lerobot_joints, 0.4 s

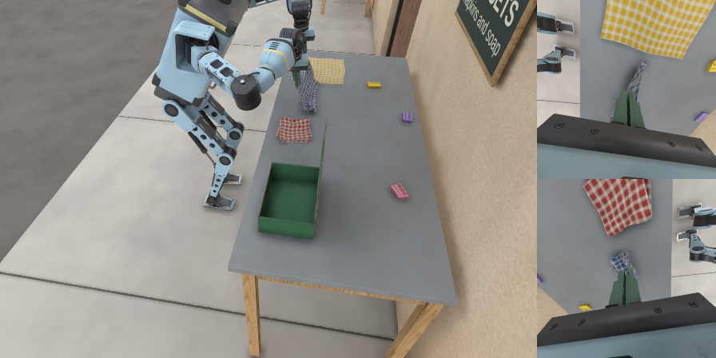R joints 109 49 -67 120 86 -96 -19, 467 -188 178, 17 13 -98, -99 5 -16, 2. L joints 130 26 -92 109 92 -84 -7, 475 58 180, 16 -7 -98, 99 0 16, 2. Torso joints 388. Base. Camera 554 -1558 973, -11 69 -71, 99 15 0
{"right_j1.pos": 109.2, "right_j2.pos": 48.6, "right_j3.pos": -67.3, "right_j4.pos": 120.2, "right_j5.pos": 86.1, "right_j6.pos": -96.0, "right_j7.pos": -18.6, "right_grip.pos": 2, "left_j1.pos": 130.1, "left_j2.pos": 26.4, "left_j3.pos": -92.0, "left_j4.pos": 109.3, "left_j5.pos": 92.1, "left_j6.pos": -84.5, "left_j7.pos": -7.2, "left_grip.pos": 2, "t1.pos": 388.0, "forward.pos": 0.0, "left.pos": 0.0, "turn_left.pos": 0.0}

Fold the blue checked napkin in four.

{"right_j1.pos": 114.1, "right_j2.pos": 46.4, "right_j3.pos": -67.0, "right_j4.pos": 114.0, "right_j5.pos": 86.2, "right_j6.pos": -96.3, "right_j7.pos": -21.9, "right_grip.pos": 0, "left_j1.pos": 133.7, "left_j2.pos": 25.3, "left_j3.pos": -91.2, "left_j4.pos": 103.1, "left_j5.pos": 92.5, "left_j6.pos": -85.1, "left_j7.pos": -11.8, "left_grip.pos": 5, "t1.pos": 385.2, "forward.pos": 0.0, "left.pos": -0.1, "turn_left.pos": 0.0}
